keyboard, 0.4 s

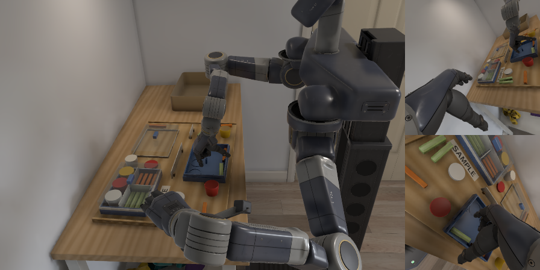R -1 696 951, 45 87 20, -90 43 12, 67, tips 14 -9 124, 15 101 125, 6 44 74, -10 40 66, -21 39 60. L -101 540 507, -21 91 35, 48 41 -78, 96, tips 15 12 123, 21 -106 124, 4 -106 125, -13 -107 122, -28 -104 102. Base. Camera 788, -3 52 85, 100 6 0

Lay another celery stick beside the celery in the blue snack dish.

R> a53 r1 s73 k4 j9
